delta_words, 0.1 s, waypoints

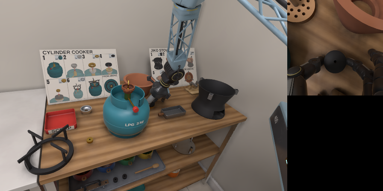R 100 527 774, -28 92 27, 63 -3 78, 53, tips 0 -39 175, 30 95 176, 0 37 178, -30 103 173. Camera 552, 6 52 85, 99 -11 0

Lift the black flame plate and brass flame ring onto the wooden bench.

R right 0 ccw 1 open 3t500499500i500500500m500501501r500501499
